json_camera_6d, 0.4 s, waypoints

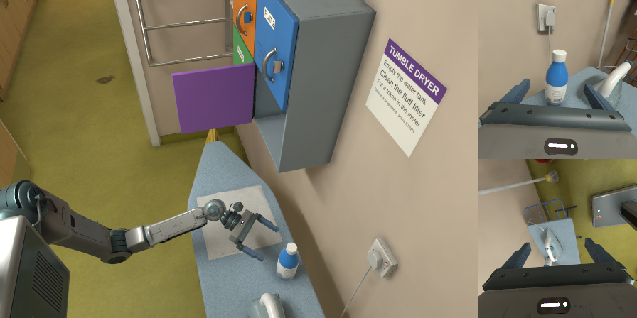R -8 557 529, 19 46 87, -98 18 12, 110. L 96 279 1124, 85 51 -11, -47 65 -60, 110. Camera 2043, 1 -68 -74
{"right": {"position": [-0.008, 0.557, 0.529], "rotation": [0.105, 0.868, -0.486, -0.976, 0.185, 0.119], "gripper": 0.110}, "left": {"position": [0.096, 0.279, 1.124], "rotation": [0.238, -0.565, -0.790, -0.466, 0.647, -0.603], "gripper": 0.110}}

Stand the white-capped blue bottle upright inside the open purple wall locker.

{"right": {"position": [-0.007, 0.558, 0.529], "rotation": [0.105, 0.868, -0.486, -0.976, 0.185, 0.119], "gripper": 0.110}, "left": {"position": [0.170, 0.347, 1.139], "rotation": [0.239, -0.564, -0.790, -0.465, 0.648, -0.603], "gripper": 0.110}}
